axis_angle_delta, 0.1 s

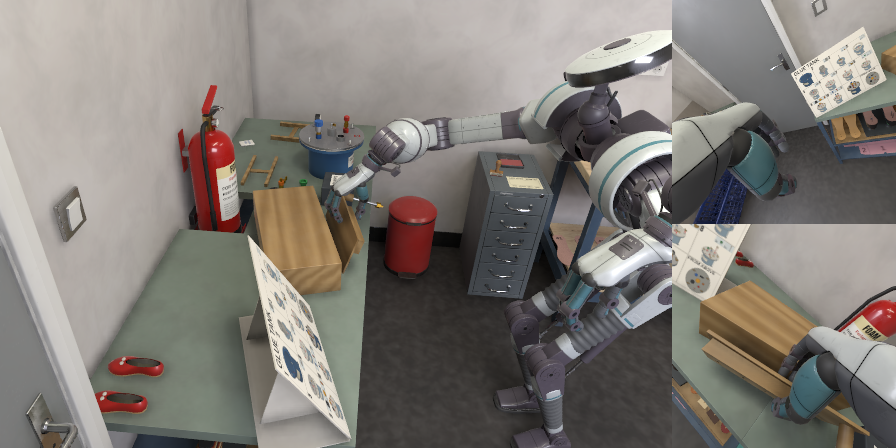R 749 -143 108, 0 0 -100, 99 14 0, 37, tips 22 28 153, 30 85 155, 6 86 154. L 417 593 383, 0 0 -100, -97 -26 0, 40, tips 21 -27 153, 30 -88 155, 6 -88 154. Base. Camera 915 1227 1006, -8 -82 -56, -100 8 3

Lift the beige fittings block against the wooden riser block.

right position: 0.1 0.0 0.1; rotation: 0.58 0.81 0.06 0.2; gripper: 3.2; thumb: 0.0 0.1 0.0; index: 0.0 -0.5 0.0; middle: 0.0 -0.5 0.0
left position: 0.0 0.0 0.0; gripper: 4.1; thumb: 0.0 0.0 0.0; index: 0.0 0.0 0.0
base: 0.0 0.0 0.0
